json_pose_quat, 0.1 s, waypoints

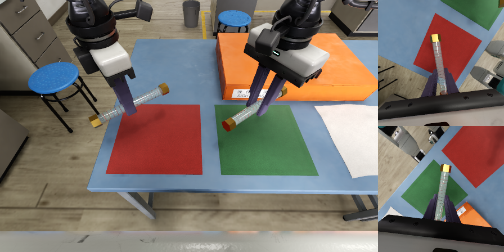R 429 -166 137, 0 0 -100, 81 58 0, 22. L 431 150 137, 0 0 -100, -82 -58 0, 22. Base. Head 0 55. Camera 142 0 461, 57 0 -82, 0 -100 0
{"right": {"position": [0.429, -0.166, 0.137], "rotation": [0.000, -0.458, -0.889, 0.001], "gripper": 0.022}, "left": {"position": [0.431, 0.150, 0.137], "rotation": [0.001, -0.888, 0.459, -0.001], "gripper": 0.022}, "base": [0.000, 0.000, 0.000], "head": [-0.001, 0.959]}

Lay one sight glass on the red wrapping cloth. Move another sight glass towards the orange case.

{"right": {"position": [0.429, -0.170, 0.129], "rotation": [0.000, -0.391, -0.920, 0.001], "gripper": 0.018}, "left": {"position": [0.431, 0.144, 0.128], "rotation": [-0.003, -0.921, 0.390, -0.002], "gripper": 0.018}}
